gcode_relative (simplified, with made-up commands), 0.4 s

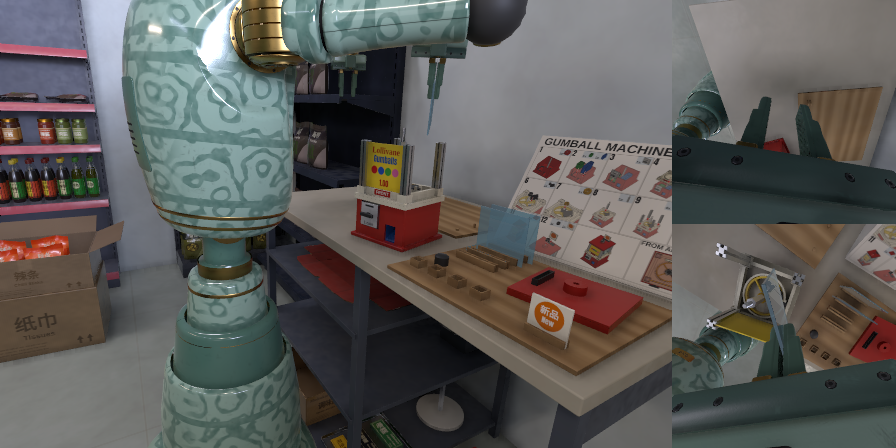R 440 -174 1176, 9 15 -98, 73 -68 -3, 2. L 508 340 1186, 0 0 -100, 95 -30 0, 30. Base. Camera -174 -877 1143, 45 84 -29, 88 -47 3

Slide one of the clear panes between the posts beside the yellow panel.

T1 G91 G1 X-28.7 Y84.6 Z27.9 A-2.1 B3.5 C-16.3 S0.1
